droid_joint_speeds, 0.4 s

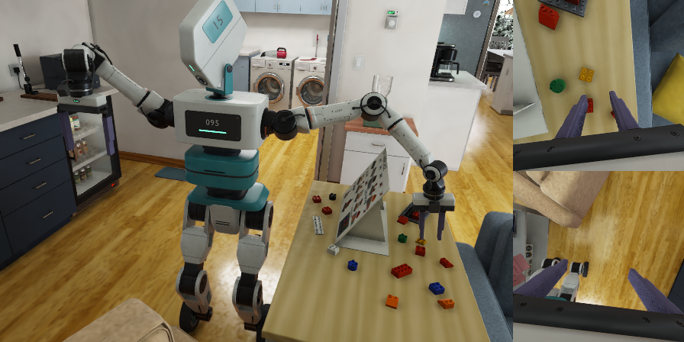R joints -21 135 40 97 -48 93 -147, 407 -303 393, 0 0 -100, 0 -100 0, 128. L joints 37 112 -94 68 -53 46 -58, 84 799 65, -4 16 -99, 4 99 15, 46. Torso joints 349. Base. Camera 1327 422 812, -89 -20 -41, -23 97 3

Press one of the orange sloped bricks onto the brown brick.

[0.00, 0.00, 0.00, 0.00, 0.00, 0.00, 0.00, 0.00, -0.13, -0.27, 0.51, -0.18, -0.09, 0.07, 0.63, 0.64, 0.000, 0.000, 0.000, 0.000]
